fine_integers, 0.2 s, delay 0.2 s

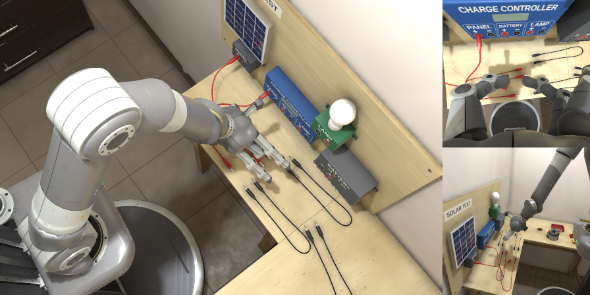R 564 44 178, 51 -6 -86, -4 -100 5, 22, tips 0 -24 158, 30 125 157, 0 22 160, -30 125 157. Base. Camera 272 -275 1388, 15 26 -95, 85 -52 0
56415,4359,17823,29744,-437,8098,2192,0,-2365,15800,3034,12508,15653,0,2156,16029,-3034,12480,15684,0,0,0

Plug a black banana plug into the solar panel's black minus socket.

55539,1861,16945,30292,3363,5847,2227,0,-2389,15809,3034,12548,15682,0,2201,16018,-3034,12471,15693,0,0,1
